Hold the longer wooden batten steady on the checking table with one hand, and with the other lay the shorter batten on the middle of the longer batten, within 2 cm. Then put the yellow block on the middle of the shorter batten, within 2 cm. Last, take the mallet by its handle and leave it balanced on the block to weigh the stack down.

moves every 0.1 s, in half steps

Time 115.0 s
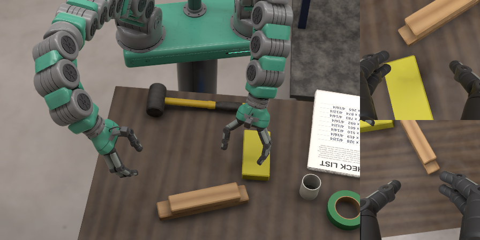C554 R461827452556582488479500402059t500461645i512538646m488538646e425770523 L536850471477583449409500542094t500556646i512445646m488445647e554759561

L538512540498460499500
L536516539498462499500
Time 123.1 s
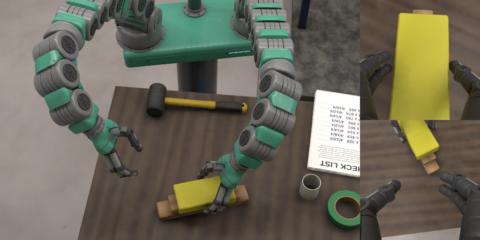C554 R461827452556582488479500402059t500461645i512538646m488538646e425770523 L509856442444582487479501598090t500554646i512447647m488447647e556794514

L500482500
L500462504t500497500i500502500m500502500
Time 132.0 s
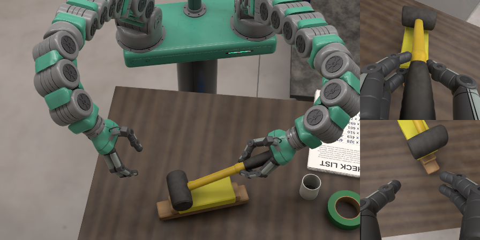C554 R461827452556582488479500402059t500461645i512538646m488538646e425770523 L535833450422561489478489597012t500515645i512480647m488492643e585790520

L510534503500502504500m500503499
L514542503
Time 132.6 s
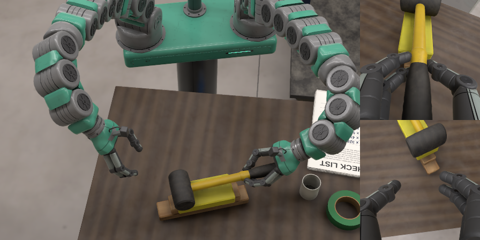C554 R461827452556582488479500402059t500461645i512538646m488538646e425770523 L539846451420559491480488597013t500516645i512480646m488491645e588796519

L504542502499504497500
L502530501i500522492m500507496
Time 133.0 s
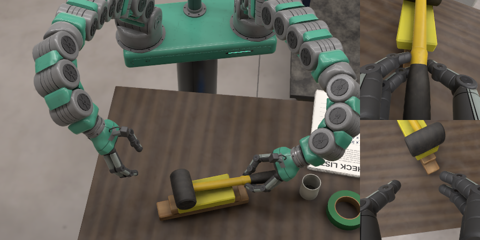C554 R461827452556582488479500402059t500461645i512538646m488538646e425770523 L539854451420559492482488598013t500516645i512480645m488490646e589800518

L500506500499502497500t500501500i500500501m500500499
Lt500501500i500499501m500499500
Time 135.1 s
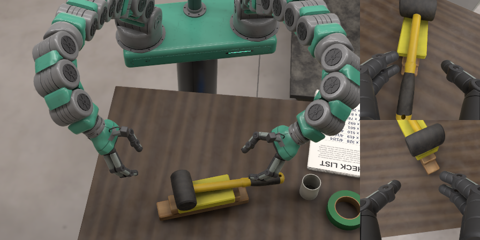C554 R461827452556582488479500402059t500461645i512538646m488538646e425770523 L539836454427567488475491596066t500542645i512459647m488459646e585781527

L505458564502484479500m500498500
L507476569502486479500i500499500
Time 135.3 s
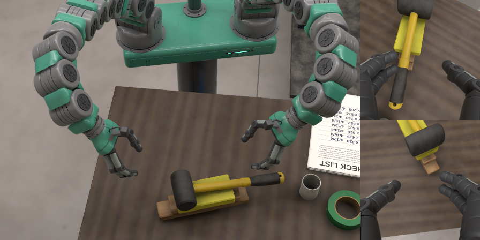C554 R461827452556582488479500402059t500461645i512538646m488538646e425770523 L540830461435574483467493594069t500544645i512458646m488458646e582770536

L505486564504492484500
L506490548502496492500
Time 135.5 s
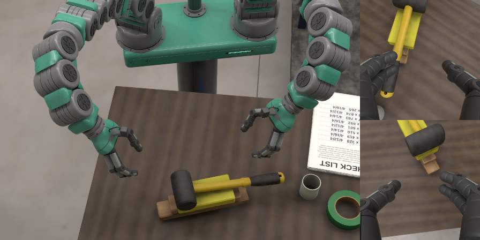C554 R461827452556582488479500402059t500461645i512538646m488538646e425770523 L541829467439577481464494593069t500544645i512458646m488457646e580763544

L502494530
L501500512501500498500
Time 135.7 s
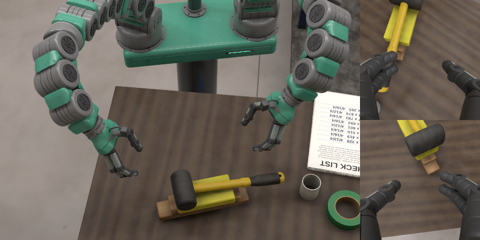C554 R461827452556582488479500402059t500461645i512538646m488538646e425770523 L541828472441578481462495593069t500544645i512457646m488457646e580760547

hold
hold
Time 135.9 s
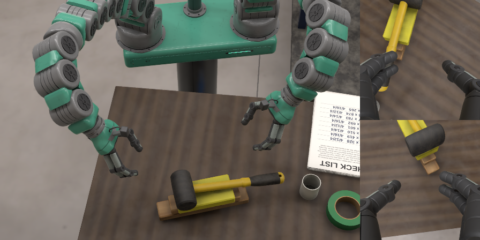C554 R461827452556582488479500402059t500461645i512538646m488538646e425770523 L541828472442579481462495592069t500544645i512457646m488457646e580760547

hold
hold
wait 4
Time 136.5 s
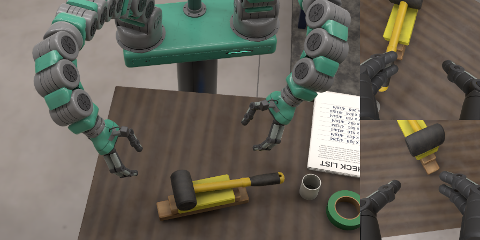C554 R461827452556582488479500402059t500461645i512538646m488538646e425770523 L541828472442579481462495593069t500544645i512457646m488457646e580760547

hold
hold
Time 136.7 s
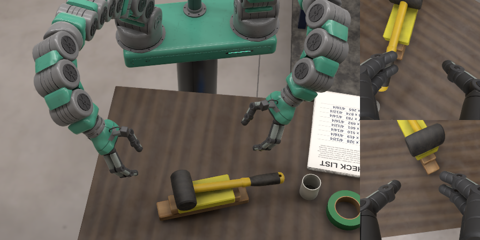C554 R461827452556582488479500402059t500461645i512538646m488538646e425770523 L541828472441579481462495593069t500544645i512457646m488457646e580760547

hold
hold
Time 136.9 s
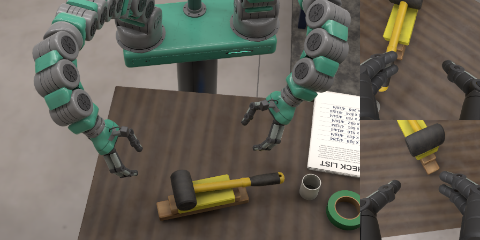C554 R461827452556582488479500402059t500461645i512538646m488538646e425770523 L541828472441579481462495593069t500544645i512457646m488457646e580760547

hold
hold
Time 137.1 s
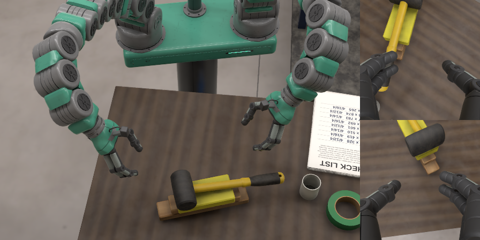C554 R461827452556582488479500402059t500461645i512538646m488538646e425770523 L541828472441579481462495593069t500544645i512457646m488457646e580760547

hold
hold
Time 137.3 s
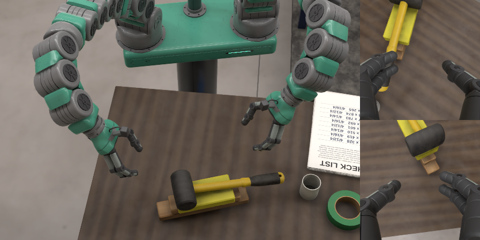C554 R461827452556582488479500402059t500461645i512538646m488538646e425770523 L541828472441579481462495593069t500544645i512457646m488457646e580760547

done
